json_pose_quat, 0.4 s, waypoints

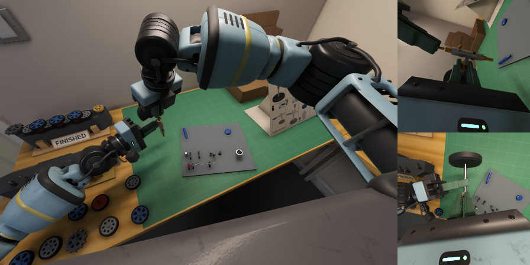R 516 36 1043, 26 20 -95, 57 -82 -1, 6. L 546 51 978, 56 -83 0, -1 0 -100, 13. Base. Head -11 50. Camera 172 -15 1345, 62 -13 -77, -20 -98 0
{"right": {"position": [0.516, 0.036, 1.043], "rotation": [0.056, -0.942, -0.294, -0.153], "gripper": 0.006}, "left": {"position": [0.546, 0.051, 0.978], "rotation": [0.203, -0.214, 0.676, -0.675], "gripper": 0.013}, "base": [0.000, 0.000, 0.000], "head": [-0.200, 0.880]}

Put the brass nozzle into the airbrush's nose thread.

{"right": {"position": [0.516, 0.037, 1.041], "rotation": [0.057, -0.942, -0.294, -0.153], "gripper": 0.007}, "left": {"position": [0.546, 0.050, 0.980], "rotation": [0.208, -0.210, 0.675, -0.677], "gripper": 0.000}, "head": [-0.199, 0.879]}
